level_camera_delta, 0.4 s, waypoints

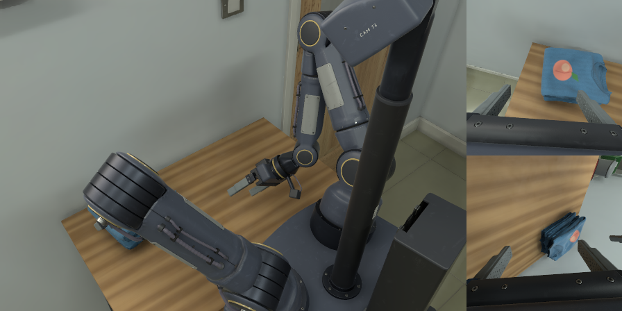R 6 947 839, -76 65 -4, -52 -65 -56, 110. L -322 880 715, -48 76 43, 67 0 74, 110. Base. Camera 1105, -2 69 72, 100 2 0

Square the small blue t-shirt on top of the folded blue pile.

done
